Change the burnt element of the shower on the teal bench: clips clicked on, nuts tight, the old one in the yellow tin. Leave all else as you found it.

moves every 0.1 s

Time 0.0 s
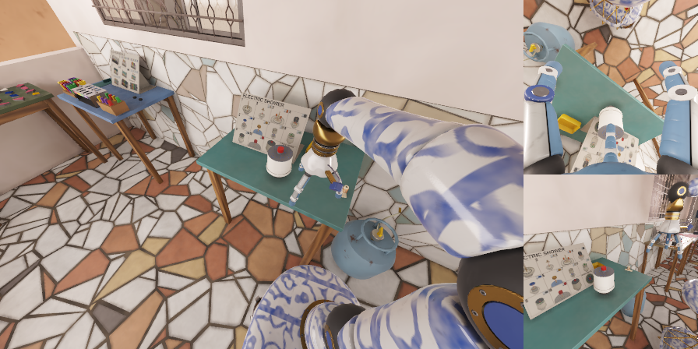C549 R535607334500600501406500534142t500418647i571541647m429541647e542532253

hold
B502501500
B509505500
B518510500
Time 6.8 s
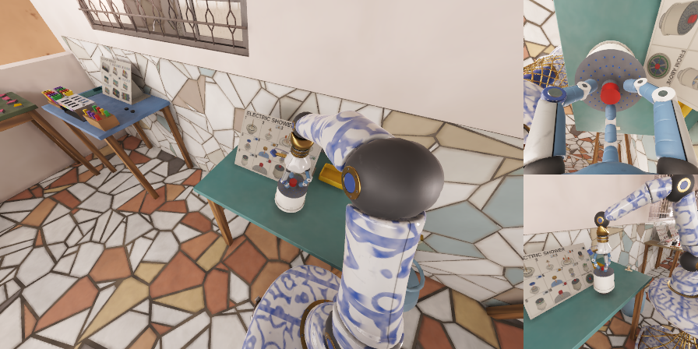C549 R530635362500600500582500558044t500469646i526515647m474515647e535541286

hold
R500500500
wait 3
Rt500505500i495497500m505497500
hold
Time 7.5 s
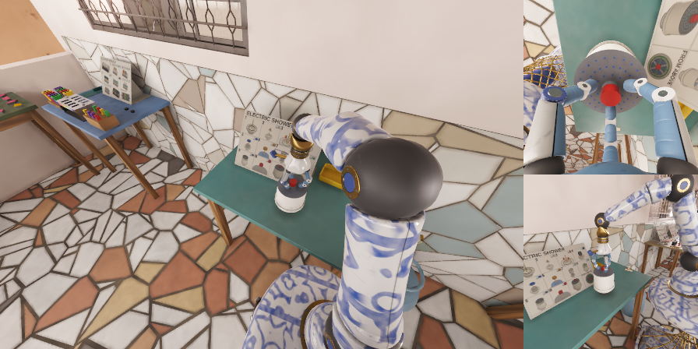C549 R530635362500600500582500558042t500471646i525515647m475515647e535542287

Rt500505500
Rt500505500i495497500m505497500
Rt500505500i495497500m505497500
Rt500505500i495497500m505497500
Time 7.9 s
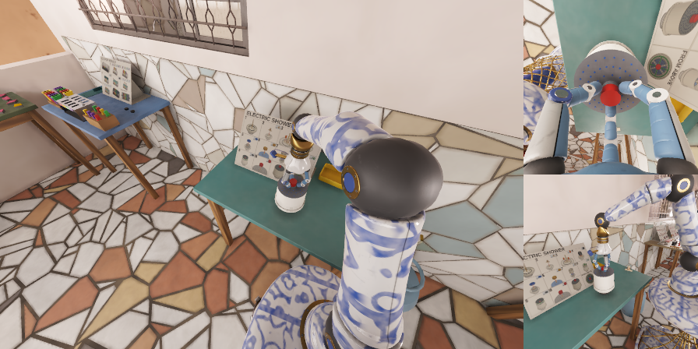C549 R530635362500600500582500558028t500478646i519511647m481511647e535542287

Rt500505500i495497500m505497500
Rt500501500i498499499m502499499
Rt500506497i490494495m510494495
Rt500512494i483490490m517490490
Rt500516492i479488487m521488487
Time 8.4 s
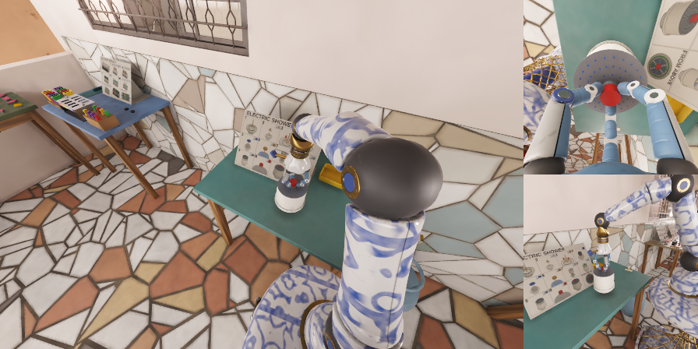C549 R530635362500600500582500558023t500480646i517510647m483510647e535542287

hold
R500499500500489500500
R500499500500468500500
R500499500500453501500i481487489
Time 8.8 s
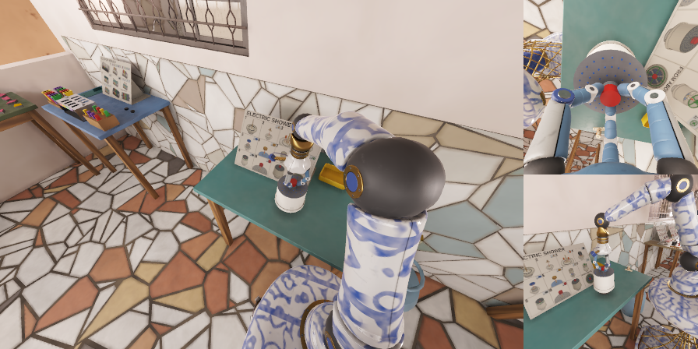C549 R530635362500600500560500580022t500481646i516511646m483509646e536542287

R500499499500449501500
R500499499500448500500
R500499499500447500500
R500499500500449500500
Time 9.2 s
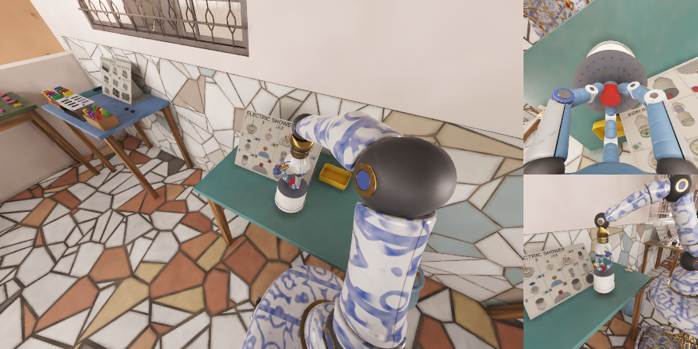C549 R530635362500600500487500599022t500481646i516510646m484510646e539541287

R501499500500449500500
R501499499500448501500
R501499499500447501500
R501499500500448500500
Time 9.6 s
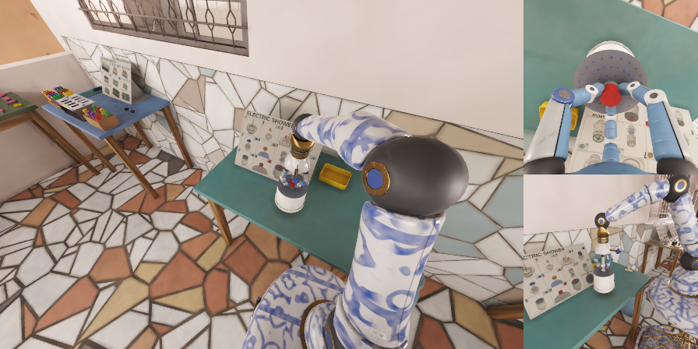C549 R530635362500600500421500562022t500481646i516510646m484510646e542541287

R501499500500448500500i481486488
R501499500500448500500
R501499500500449500500
R501499500500448500500e504500500
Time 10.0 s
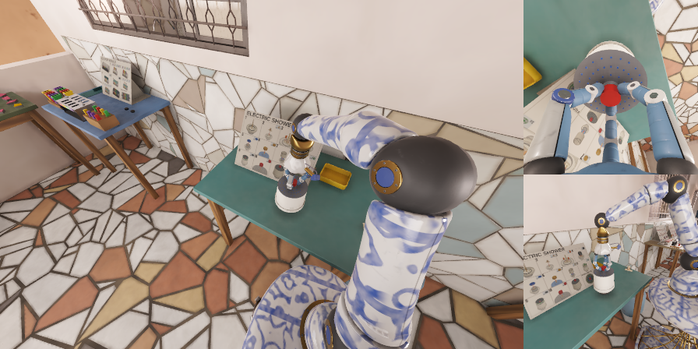C549 R530635362500600500401500489022t500481646i516510646m484510646e545542288

R501499500500448500500
R501499500500448500500
R501499500500448501500
R501499500501449501500
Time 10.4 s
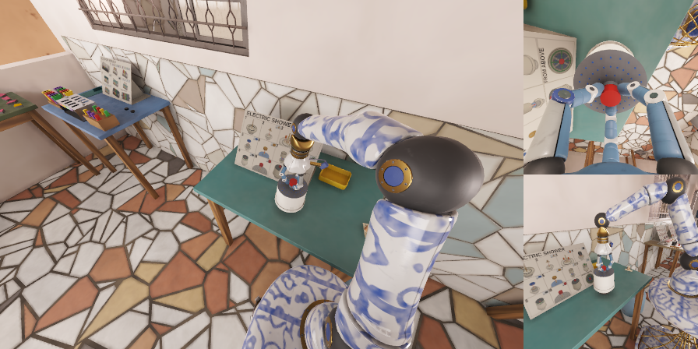C549 R530636361500600500437500422022t500481646i516510646m484510646e547542289

R501499500501448500500
R501499501500460500500
R501499501500480500500
hold
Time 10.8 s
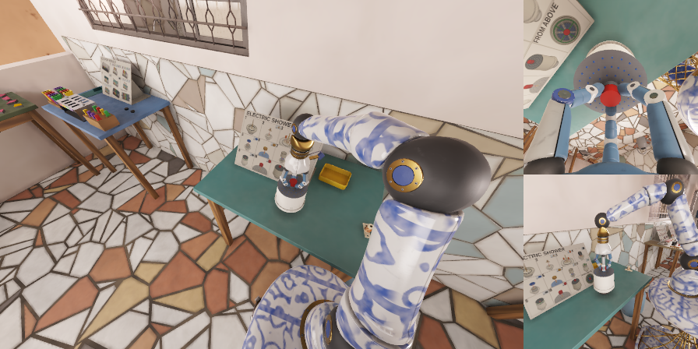C549 R530636362500600500479500402022t500481646i516510646m483510646e550543289

hold
Rt500511495i486489492m515491492
Rt500504499i495496498m505497498
Rt500499500i501500500m499500500
Rt500499500i501500500m499500500
Rt500498500i501500500m499500500
R500499500t500498499i502501499m499501499
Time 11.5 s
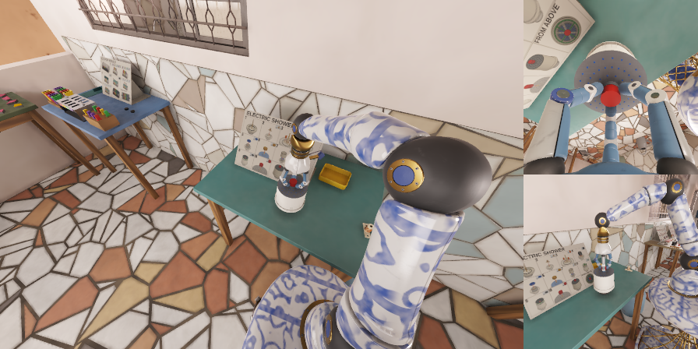C549 R530635362500600500479500402028t500478646i518512647m481512647e550543289

Rt500495500i506502499m496502499
Rm495502499
Rm497502500
hold
Rt500499500
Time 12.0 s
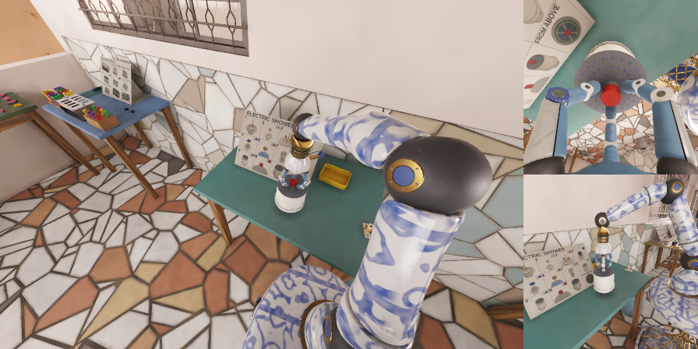C549 R530635362500600500478500402037t500474646i523514646m477514646e550543289

hold
R500499500500504500500
R500500500500522500500
R500500500500542500500
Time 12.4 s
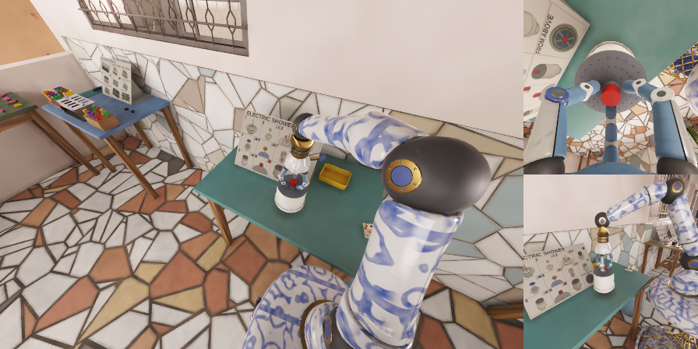C549 R530635362500600500457500410038t500473646i524514646m477514646e549542289

R500500500500553500500m500499500
R500500500500554500500
R500500500500555500500
R500500500499555500500
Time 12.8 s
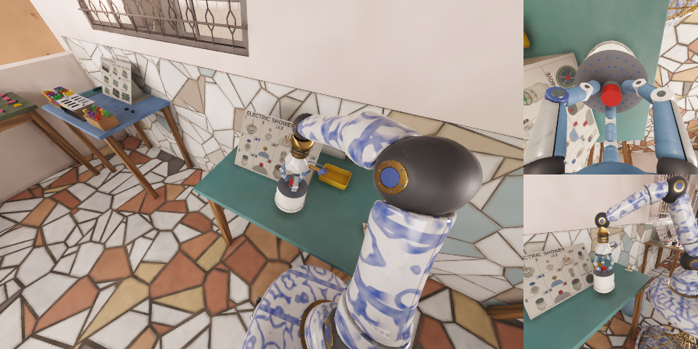C549 R530635362500600500405500468038t500473646i524514646m477513646e546542288

R500500500499555500500
R500500500500555500500
R500500500500555499500
R500500499500554499500
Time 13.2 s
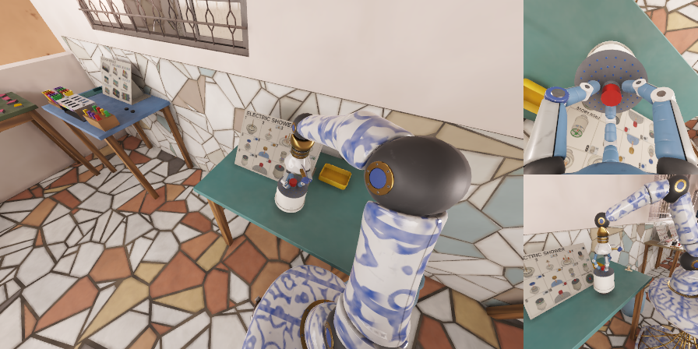C549 R530635362500600500412500548038t500473646i524514646m477513646e543542288

R500500500500553500500
R500499500500554500500
R500500500500555500500
R500500500500554500500
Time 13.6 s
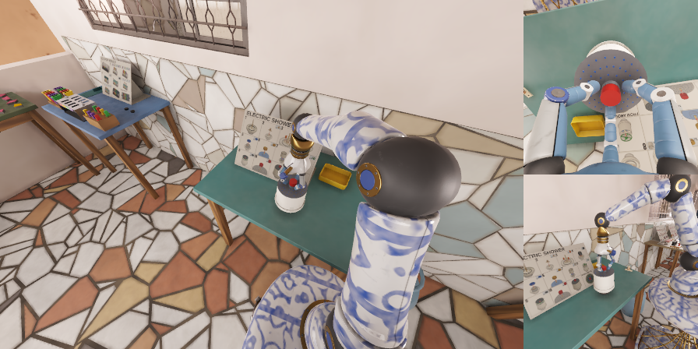C549 R530635362500600500474500597038t500473646i524514646m477513646e540541287

R500500500500555500500
R500500500500554500500
R500500500500554500500
R500500499500554500500
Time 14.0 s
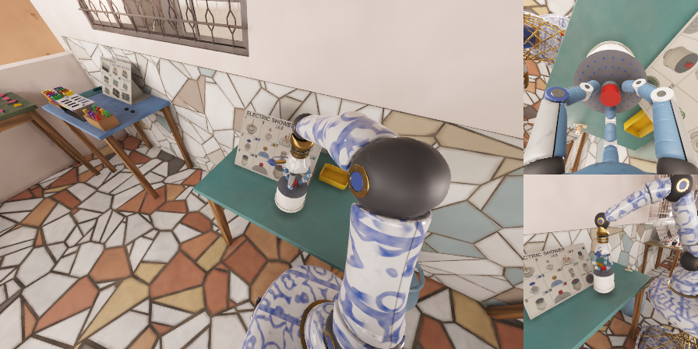C549 R530635362500600500552500585038t500473646i524514646m477513646e537541287

R500500499500554500500
R500500500500555500500
R500500500499555499500
R500500500499554499500
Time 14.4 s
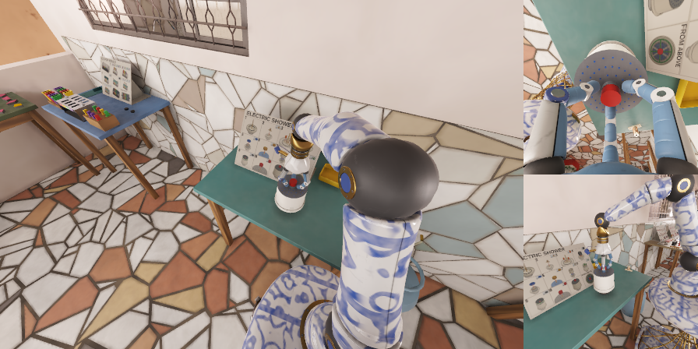C549 R530635362500600499598500521038t500473646i524514646m477513646e534542287

R500500500500554500500
R500500500501555500500e489501498
R500500500500555499500
R499499500500551499500
